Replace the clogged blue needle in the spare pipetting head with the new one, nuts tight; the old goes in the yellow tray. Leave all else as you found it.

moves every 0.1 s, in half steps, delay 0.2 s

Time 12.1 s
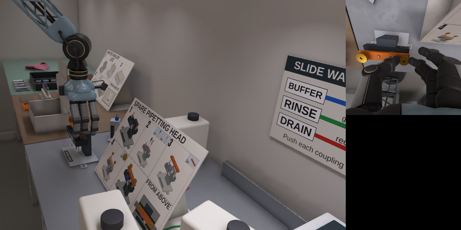C521 R427606484500600500568500427021t500477677i530546678m500522678r470546678e340462467

R498498502500396502500t500509496
R498498502502398500500t500513496
R498498500502398500500
R498498500502396500500
R500498500502396502500t500505500
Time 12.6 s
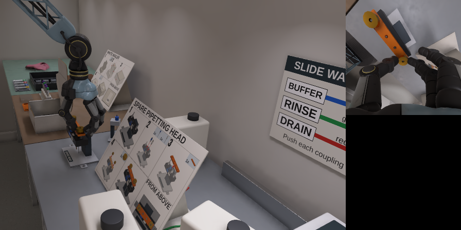C521 R427606484500600500600500508021t500476676i530546678m500520677r470546678e343462457

R500496500502398500500t500507500e514506451
R500498500500398500500t500510500
R500498498500398500500t500514498
R502500498500396500500t500517496
R502500498502396500500t500519493
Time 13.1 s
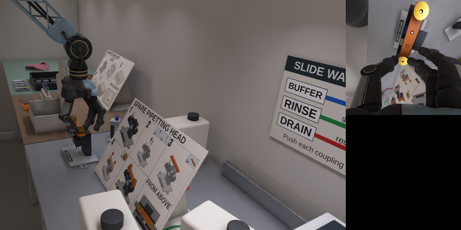C521 R427606484500600500556500583021t500476678i530546678m500520677r470546678e346463446

R502500500502398500500
R504500502502398500500
R504498504502398500500
R504498504502396500500t500500498
R504498504502396500500t500501496
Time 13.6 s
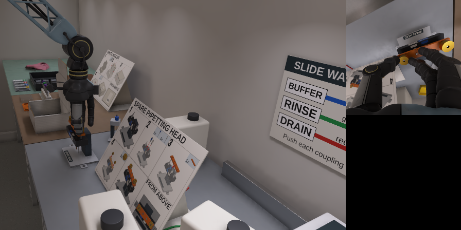C521 R427606483500600500478500598020t500479677i530546678m500522678r470546678e349465437

R502498504500398500500t500502495
R502498500500398500500t500505494e518522449
R504498500502398500500t500509495
R504498498502396500500t500512497
R504498500502396500500
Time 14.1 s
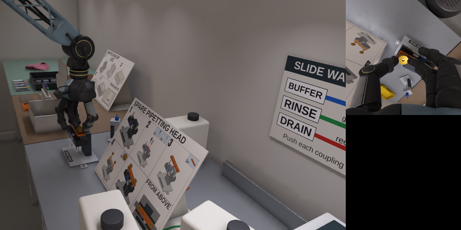C521 R427606484500600499410500544021t500476675i530546678m500520677r470546678e353470427

R502498500500396498500
R502498500500398500500t500502503
R502498500500422500500t500502504
R504500498500462500500t500503505
Rt500505503
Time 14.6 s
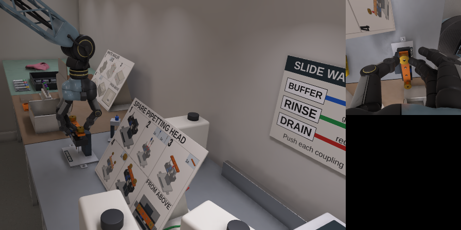C521 R427606484500600500414500449021t500478676i530546678m500523678r470546678e358478413

R502500500500500500500t500506500
R502500500t500507495
hold
Rt500484500m500510500
Rt500477500m500511499
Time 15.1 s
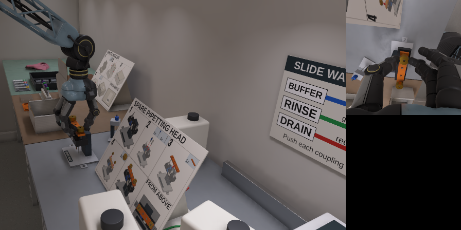C521 R427606484500600500419500441021t500478679i530546678m500523678r470546678e358478412

Rt500475501
Rt500485499m500509499
Rt500501498m500501500
Rt500508498m500498501
R500500500t500510498
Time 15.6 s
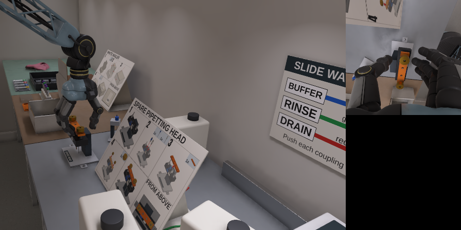C521 R428606484500600500419500441055t500456679i530546678m500534677r470546678e358478413

Rm500497501
Rt500505499
hold
hold
R500500500500506500500
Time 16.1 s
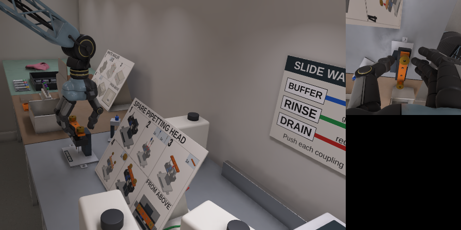C521 R428606484500600500419500441041t500466676i530546678m500531678r470546678e358478413

R498500498500540500500
R498498496500578500500
R498496498500600500500
R500496500500602500500
R500498500500602500500
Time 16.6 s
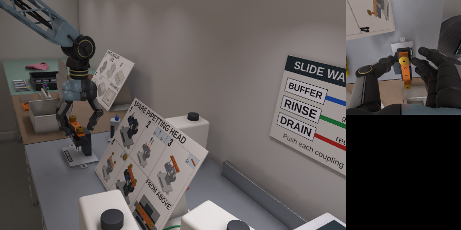C521 R427606483500600500402500482041t500467676i530546678m500531678r470546678e356474418

R500498498500604500500
R498498498498604500500
R500500500498602500500e485482541
R500500502500602500500
R500500500500602500500
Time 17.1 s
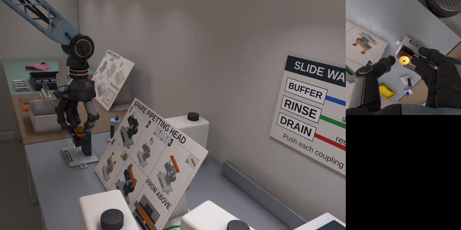C521 R427605483500600500425500566041t500467676i530546678m500531678r470546678e351468429

R498498498498602500500
R498500500498602500500
R498500500500604500500
R498500500500604500500
R498500500500602500500
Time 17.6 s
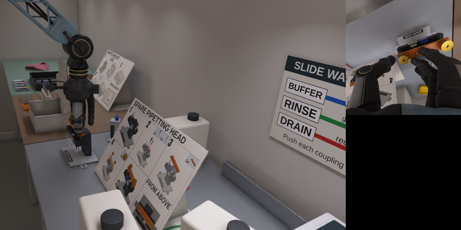C521 R427605483500600500505500600041t500467676i530546678m500531678r470546678e348464440

R500500502498602500500
R500498500498602500500
R500500502500602500500
R498500500500602500500
R498500500500604500500
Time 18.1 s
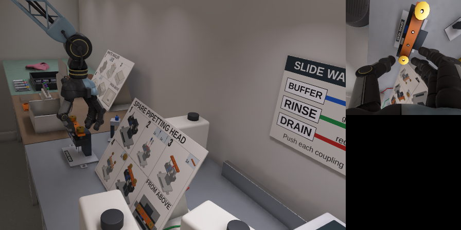C521 R427605483500600500581500558041t500467676i530546678m500531678r470546678e344462451

R500500502498604500500
R500500502498602500500
R500500502498602500500
R500500500500602500500
R500500500500604500500e491502533
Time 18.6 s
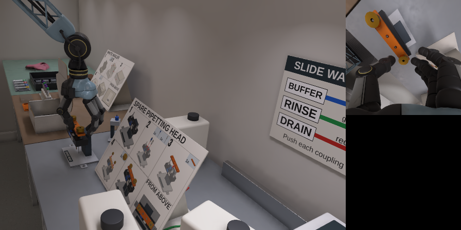C521 R427605484500600500596500473041t500467676i530546678m500530678r470546678e341462462

R500500500498602500500
R500500502498602500500
R500500502498602500500
R502500500498604500500
R502500498498604500500
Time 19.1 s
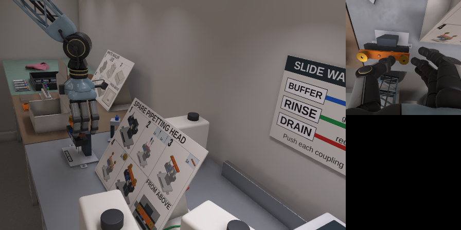C521 R427605484500600500546500411041t500467676i530546678m500530678r470546678e340462469

R500500500498602498500
R500500500500602498500
R500500500500602500500
R502502500500602500500
R500502500498602500500
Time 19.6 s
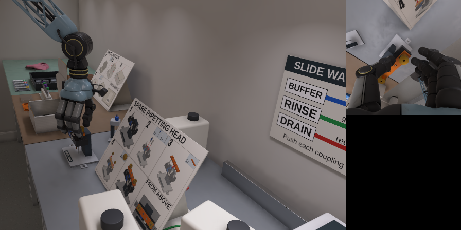C521 R427605484500600501451501413041t500467676i530546678m500530678r470546678e336465482

R500502500498604500500
R500502500498604500500e493516542
R502504500498602500500
R500502498500576500500
R500500498500538500500
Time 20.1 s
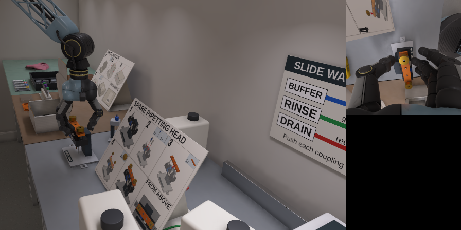C521 R428606484500600500401500484041t500467676i530546678m500530678r470546678e334468493

hold
R500500500
hold
R500500500500500500500t500512500m500489501
Rm500484497
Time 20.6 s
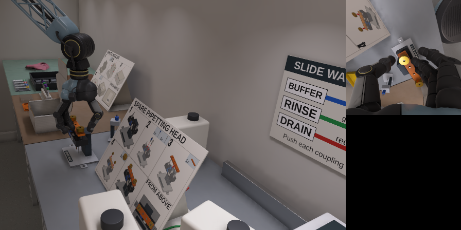C521 R428606484500600500400500501041t500467676i530546678m500530678r470546678e334469495

Rt500511500m500483496
Rm500481493
Rt500504499m500481493
Rt500506498
Rt500509498
Rt500511497
Rt500513496
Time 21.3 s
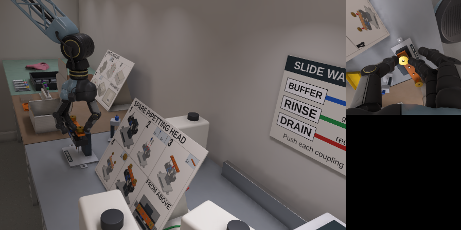C521 R427606484500600500400500501021t500477677i530546678m500521678r470546678e334469495

Rt500515495
hold
hold
hold
R500500500500460500500
R500500500500420500500
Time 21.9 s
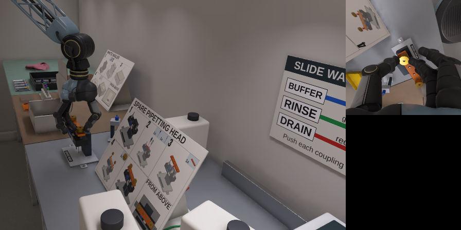C521 R428606484500600500400500501021t500479676i530546678m500523678r470546678e334470495

R500498500500398500500
R500498500500396500500
R500498500502396500500
R500500500502396500500
R500498500502396500500
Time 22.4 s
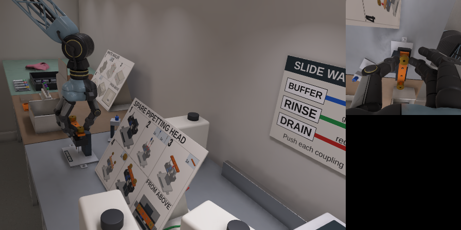C521 R427606484500600500423500436021t500479676i530546678m500523678r470546678e336467488

R500498498500398500500
R500500498502398500500
R500498498502396500500
R502498498502396500500
R502498498500396500500
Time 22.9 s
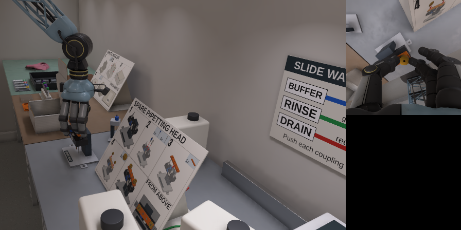C521 R427606484500600500512500401020t500479676i530546678m500523678r470546678e339463475

R502498498502398500500t500501499
R502498498502398500500
R502498500502398500500t500502498
R500500502502396500500t500507496
R498498502502396500500t500511495
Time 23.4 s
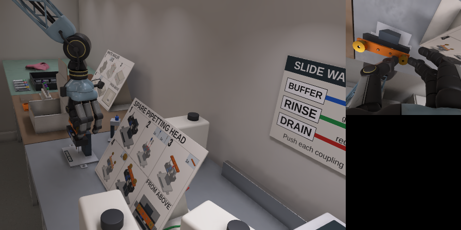C521 R427606483500600500580500440021t500475677i530546678m500520677r470546678e341462466

R498498502502396500500t500515495
R498498502500398500500
R498498500500398500500
R500498500500398500500t500505500e514504451
R500498500502396502500t500507500
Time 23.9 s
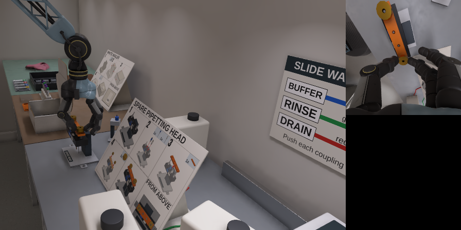C521 R427606483500600500597500525021t500477676i530546678m500521677r470546678e343462456

R500498498502396502500t500510500
R498498498502398500500t500514498
R498498498500398500500t500516496
R500500500500398500500t500517493
R502500500502396500500
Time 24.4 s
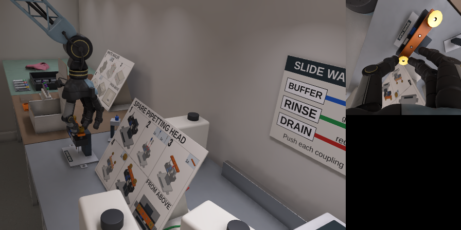C521 R427606483500600500540500592021t500477678i530546678m500521678r470546678e346463445

R500500500502396500500
R500498500502396500500t500501498
R500498502500398500500t500500497
R500498500500398500500t500501496
R502498498500398500500t500505495
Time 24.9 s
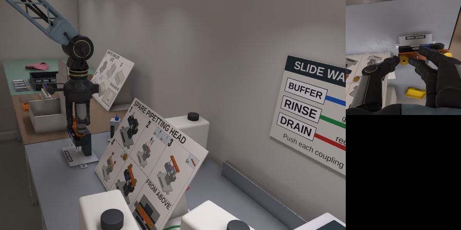C521 R427606483500600500453500588021t500477677i530546678m500522678r470546678e350466434

R504496496500396500500t500509495
R504496498500396500500t500513496
R504496498500398500500
R504496498502398500500
R502496498502398500500e518530447
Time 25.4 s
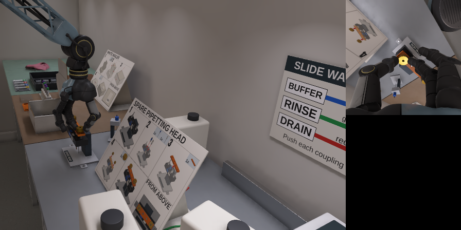C521 R427606484500600500400500509021t500477674i530546678m500521678r470546678e355472421

R502498498502398500500t500503502
R502498498500422498500t500505503
R502498498500460498500t500507503
Rt500509501
Rt500511498
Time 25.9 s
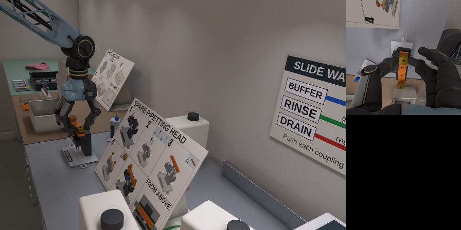C521 R427606483500600500419500441021t500477678i530546678m500521678r470546678e358478412

Rt500512495
Rt500484499m500510500
Rt500483498m500511499
Rt500483498m500510498
Rt500486498m500508499
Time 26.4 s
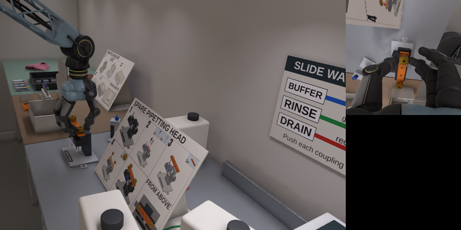C521 R427606483500600500419501441034t500470678i530546678m500527678r470546678e358478411

Rt500498499m500501500
Rt500503499m500499501
Rt500507499m500497501
Rm500498501
hold
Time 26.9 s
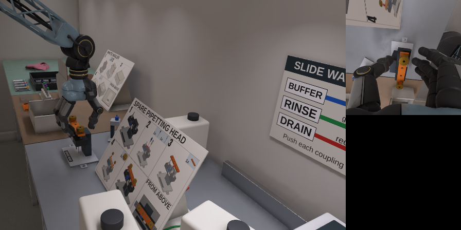C521 R427606483500600500419500442047t500462676i530546678m500532677r470546678e358478412

Rt500502500
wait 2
R500498500500540500500
R500498500500580500500
R500496500500602500500
R500496500500602500500
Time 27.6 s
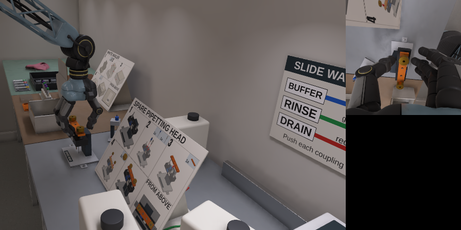C521 R427606483500600500410500456041t500467676i530546678m500531678r470546678e357476415

R500496498500604500500
R500498500498604502500
R500500500498602502500
R500500500500602500500e487482539
R498500500500602500500
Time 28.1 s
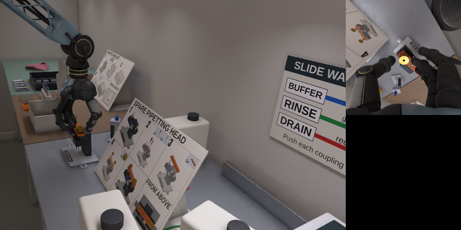C521 R427605483500600500410500543041t500467676i530546678m500531678r470546678e352469427

R498500500500602500500
R500500500498602500500
R498500500498604500500
R498498500498604500500
R498500500500602500500
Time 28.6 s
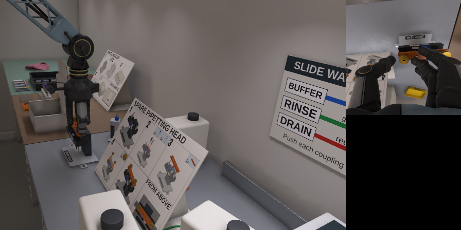C521 R427605483500600500478500597041t500467676i530546678m500531678r470546678e349465438

R498500500500602500500
R498500500500602500500
R500498500498604500500
R500500500498604500500
R500500500498602500500
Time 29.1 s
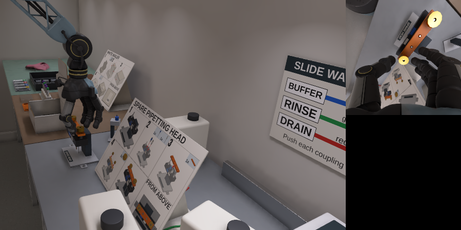C521 R427605483500600500563500578041t500467676i530546678m500531678r470546678e345462449

R500500502500602500500
R500500502500602500500
R500500502500602500500
R500500500498602500500e489500535
R500500500498604500500
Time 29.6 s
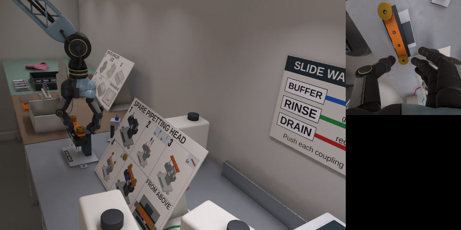C521 R427605484500600500600500508041t500467676i530546678m500531678r470546678e343461457

R500500500498604500500
R500500502500602500500
R500500502500602500500
R500500500498602500500
R500500500498602500500
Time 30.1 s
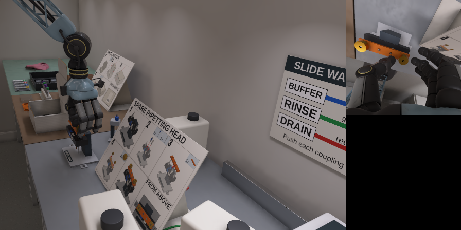C521 R427605484500600500561500421041t500467676i530546678m500531678r470546678e340462468

R500500502498602500500
R502500500498604500500
R502500500498604500500
R500500500498602500500
R500502498498602500500
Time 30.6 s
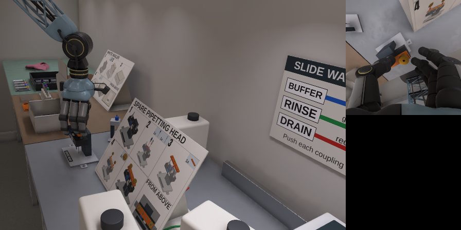C521 R427605484500600500476500403041t500467676i530546678m500531678r470546678e337464480

R500502500498602500500
R502504500498604500500
R500502500500602500500e491514539
R500504498500602500500
R500502498498578500500
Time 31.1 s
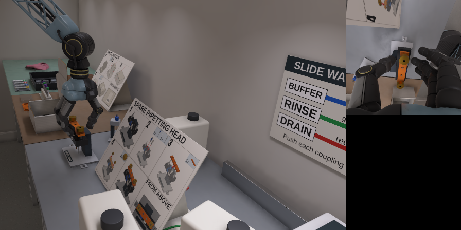C521 R428605484499600500413500450041t500467676i530546678m500531678r470546678e335467489

R500500500498540500500
R500500500
hold
hold
Rt500512500m500489500
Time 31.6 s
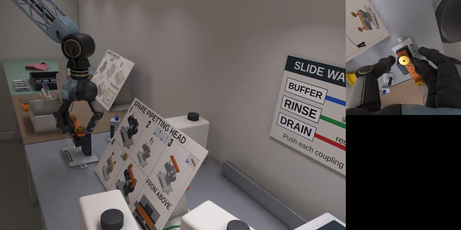C521 R428606484500600500400500502041t500467676i530546678m500531678r470546678e334470495

Rm500483496
Rm500483496
Rm500482494
Rt500505500m500481493
Rt500508499
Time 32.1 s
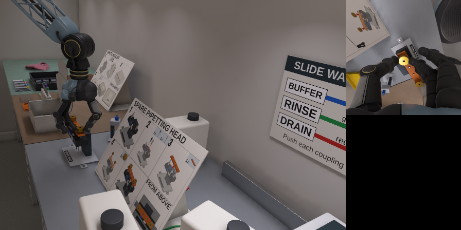C521 R427606484500600500400500501023t500476676i530546678m500522677r470546678e334470495

Rt500511498
Rt500513497
Rt500515495
Rt500516494
hold
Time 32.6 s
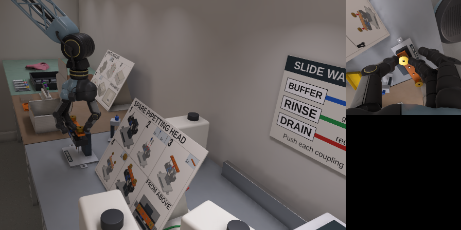C521 R427606484500600500400500501021t500478677i530546678m500522678r470546678e334470495

hold
R500500500500460500500
R500500500500420500500
R498498500502398500500
R498498500502396500500
R500498500502396500500
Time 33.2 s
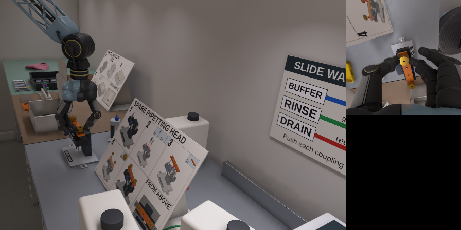C521 R428606484500600500409500459021t500479677i530546678m500523678r470546678e335467490

R500500500500396500500
R500498500500396500500
R500498500502398500500
R500500498502398500500
R500498498502396500500
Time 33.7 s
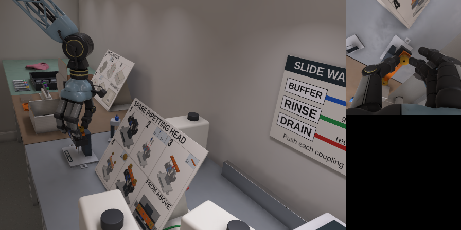C521 R427606484500600499468499405021t500479676i530546678m500523678r470546678e337465481

R500498498502396500500e512492449
R500498498502398500500
R502498498502398500500
R502498498502396500500t500501499
R502498498502396500500
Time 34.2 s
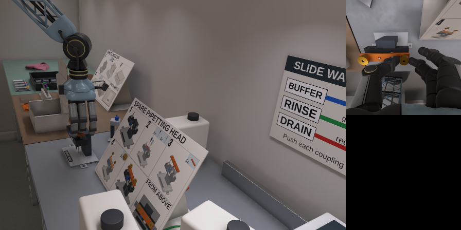C521 R427606484500600500561500421021t500479677i530546678m500523678r470546678e340462468

R502498500502398500500t500502498
R498498502502398500500t500507496
R498498500500396500500t500511495
R498498500500396500500t500515494
R498498500500398500500
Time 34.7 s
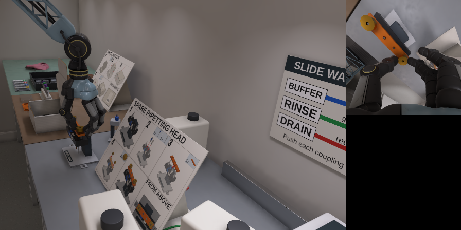C521 R427606483500600500600500499021t500475676i530546678m500520677r470546678e343462458

R498498498502398500500
R498498498502396502500
R500498498500396502500t500505500
R500498500500398500500t500507501
R500496500500398500500t500510501e514508451
